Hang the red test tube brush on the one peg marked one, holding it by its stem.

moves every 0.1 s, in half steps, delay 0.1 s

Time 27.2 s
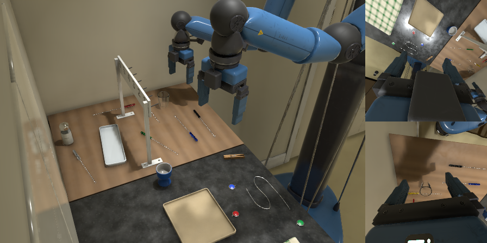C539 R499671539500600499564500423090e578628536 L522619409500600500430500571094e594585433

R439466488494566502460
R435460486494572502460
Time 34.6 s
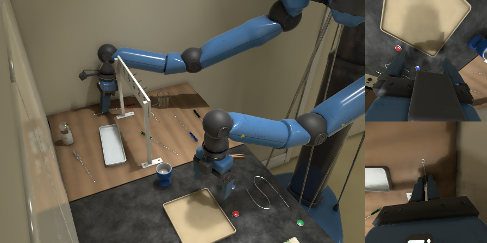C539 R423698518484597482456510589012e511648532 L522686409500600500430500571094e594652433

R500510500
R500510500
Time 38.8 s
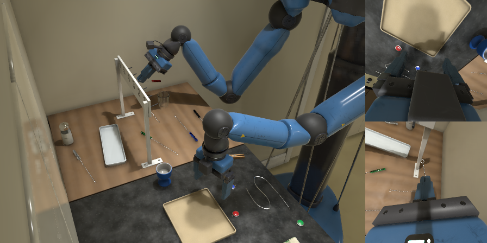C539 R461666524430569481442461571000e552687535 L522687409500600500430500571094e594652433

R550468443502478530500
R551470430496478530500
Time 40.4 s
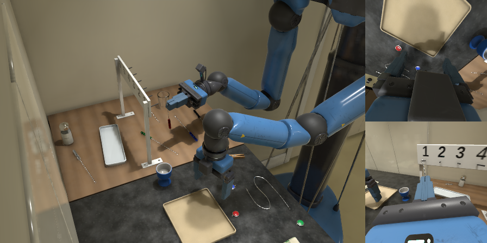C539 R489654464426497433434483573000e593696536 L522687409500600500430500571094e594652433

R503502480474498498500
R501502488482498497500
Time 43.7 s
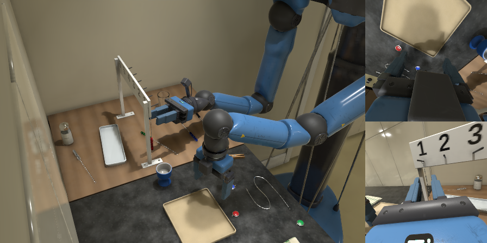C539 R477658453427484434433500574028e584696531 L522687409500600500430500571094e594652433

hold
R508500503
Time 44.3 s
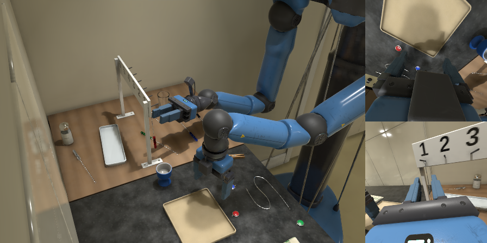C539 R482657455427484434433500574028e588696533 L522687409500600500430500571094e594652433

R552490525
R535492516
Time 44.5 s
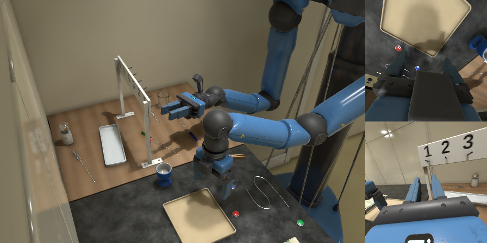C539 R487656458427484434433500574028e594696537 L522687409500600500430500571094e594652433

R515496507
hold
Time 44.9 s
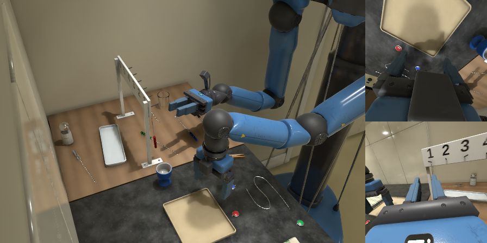C539 R493655461427484434433500574028e598696540 L522687409500600500430500571094e594652433

hold
hold
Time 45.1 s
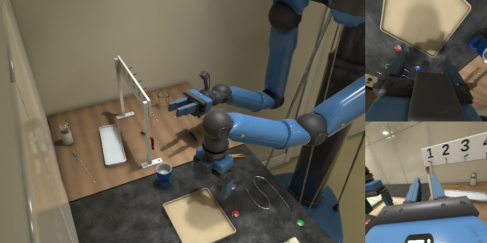C539 R493655461427484434433500574028e598696540 L522687409500600500430500571094e594652433

hold
hold
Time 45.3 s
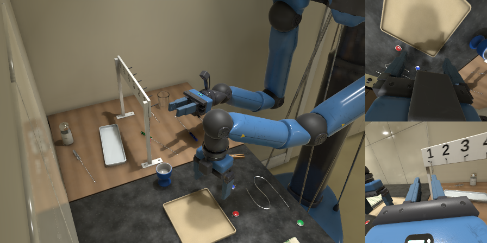C539 R493655461427484434433500574028e598696540 L522686409500600500430500571094e594652433

hold
hold
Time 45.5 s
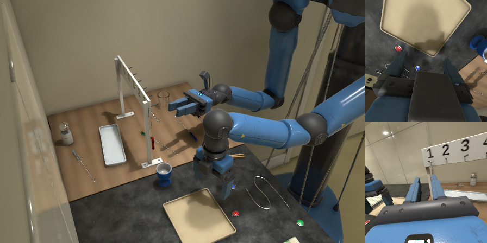C539 R493655461427484434433500574028e598696540 L522687409500600500430500571094e594652433

hold
hold
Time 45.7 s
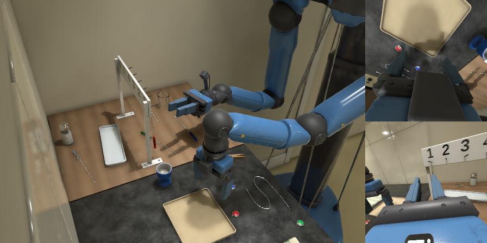C539 R493655461427484434433500574028e598696540 L522687409500600500430500571094e594652433

hold
hold
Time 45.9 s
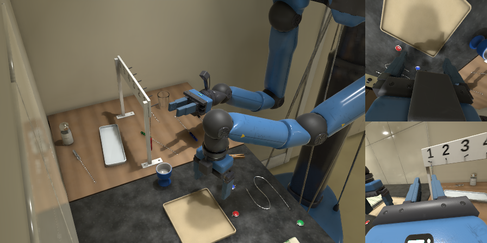C539 R493655461427484434433500574028e598696540 L522687409500600500430500571094e594652433

hold
hold
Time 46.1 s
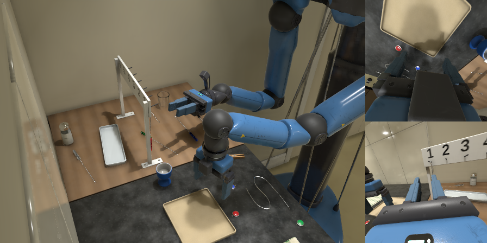C539 R493655461427484434433500574028e598696540 L522687409500600500430500571094e594652433

hold
hold
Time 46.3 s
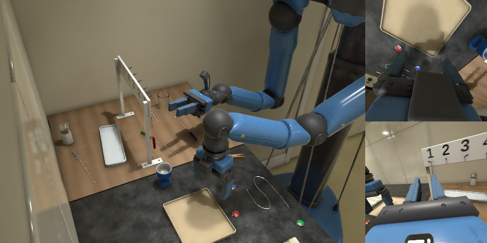C539 R493655461427484434433500574028e598696540 L522687409500600500430500571094e594652433

hold
hold
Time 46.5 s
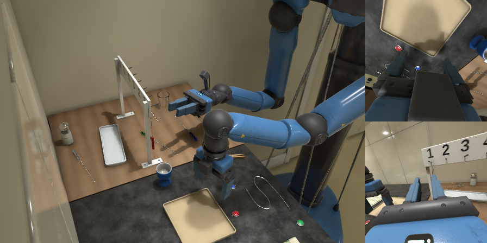C539 R493655461427484434433500574028e598696540 L522687409500600500430500571094e594652433

hold
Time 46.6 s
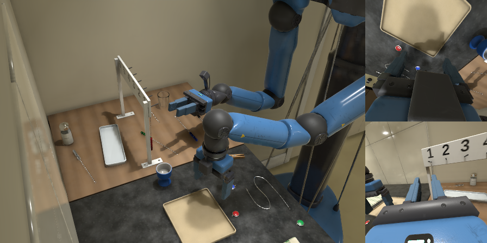C539 R493655461427484434433500574028e598696540 L522687409500600500430500571094e594652433

hold
hold
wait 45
done
